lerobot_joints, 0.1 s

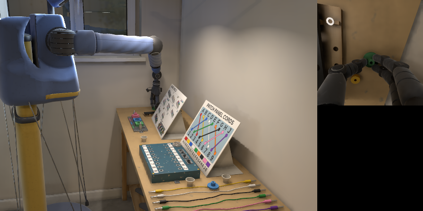R joints 89 -2 -115 66 -61 10 78, 846 190 895, 1 10 -100, 12 99 10, 13, tips 0 -20 177, 15 16 179, -15 15 178. Torso joints 840. Base. Camera -225 -1920 1566, 45 85 -27, 89 -46 2
{"j1.pos": 88.8, "j2.pos": -1.8, "j3.pos": -115.1, "j4.pos": 66.3, "j5.pos": -60.9, "j6.pos": 9.7, "j7.pos": 77.9, "grip.pos": 8, "thumb_x.pos": 0.0, "thumb_y.pos": -19.7, "thumb_z.pos": 176.8, "index_x.pos": 15.2, "index_y.pos": 16.0, "index_z.pos": 178.5, "middle_x.pos": -15.2, "middle_y.pos": 15.1, "middle_z.pos": 178.2, "t1.pos": 840.4, "forward.pos": 0.0, "left.pos": 0.0, "turn_left.pos": 0.0}

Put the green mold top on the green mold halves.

{"j1.pos": 88.7, "j2.pos": -1.8, "j3.pos": -115.1, "j4.pos": 66.2, "j5.pos": -60.8, "j6.pos": 9.8, "j7.pos": 77.9, "grip.pos": 0, "thumb_x.pos": 0.0, "thumb_y.pos": -18.3, "thumb_z.pos": 176.4, "index_x.pos": 15.2, "index_y.pos": 14.3, "index_z.pos": 177.8, "middle_x.pos": -15.2, "middle_y.pos": 11.4, "middle_z.pos": 178.1, "t1.pos": 840.4, "forward.pos": 0.0, "left.pos": 0.0, "turn_left.pos": 0.0}
